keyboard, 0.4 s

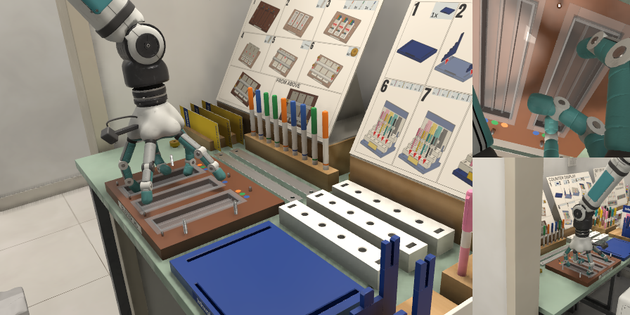R -166 365 784, 3 100 -6, 9 6 99, 109, tips 0 -119 127, 52 -17 148, -8 -12 118, -32 44 147, -111 -36 129. Base. Camera 392, -3 39 92, 100 9 0

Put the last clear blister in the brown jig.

> r31
